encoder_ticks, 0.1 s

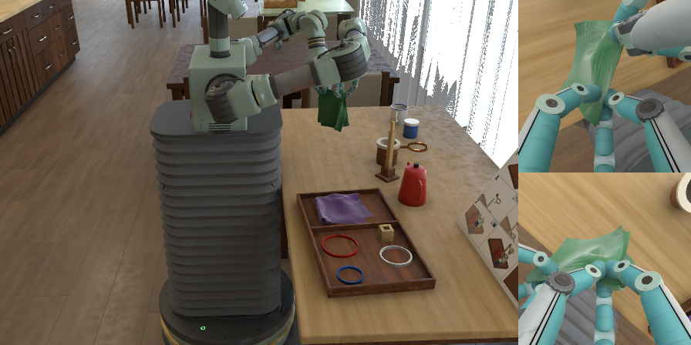R joints 110 10 -91 94 -94 92 -45, 439 83 253, -4 26 -97, 17 -95 -26, 0, tips 0 -5 148, 5 3 148, -11 6 147. L joints 105 52 -80 131 -99 89 -19, 377 127 252, 12 -41 -90, 23 -87 43, 0, tips 0 5 148, 12 -6 147, -5 -4 148. Torso joints 317. Base. Camera 115 -1661 883, 1 88 -47, 100 -3 -2
3298,2166,1017,3113,980,3094,1540,0,0,-5,148,5,3,148,-11,6,147,3239,2641,1138,3544,925,3062,1827,0,0,5,148,12,-6,147,-5,-4,148,317,0,0,2048

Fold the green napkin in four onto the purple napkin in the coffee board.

3335,2291,1028,3258,953,3092,1692,9,0,12,139,-14,-8,134,9,-5,135,3262,2522,1148,3498,936,3067,1777,7,0,-11,138,-6,4,136,13,7,134,317,0,0,2048
